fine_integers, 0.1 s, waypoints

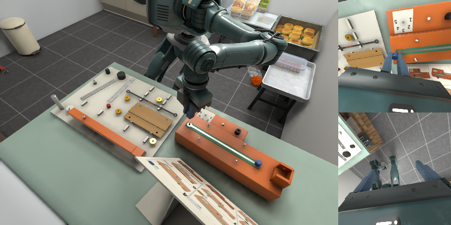R 357 -214 268, 0 0 -100, 0 -100 0, 110. L 367 500 112, 0 0 -100, 9 100 0, 15. Base. Camera 649 726 561, -41 -46 -79, -77 64 2
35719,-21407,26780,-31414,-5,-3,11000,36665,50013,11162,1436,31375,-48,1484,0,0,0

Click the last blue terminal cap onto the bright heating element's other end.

35719,-21412,26779,-31414,-3,1,11000,37441,51752,10345,3871,31162,154,0,-18,2,2
